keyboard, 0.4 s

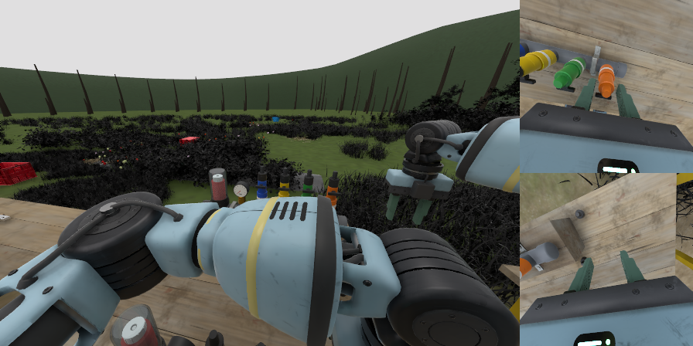R 377 275 381, 1 100 0, 94 -1 -33, 49. L 139 350 101, 0 100 0, 98 0 -20, 38. Base. Camera 500, 0 37 93, 100 0 0

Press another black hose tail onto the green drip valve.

R> a48 f48 s41 i3 e8 l1 L> a54 r66 w3
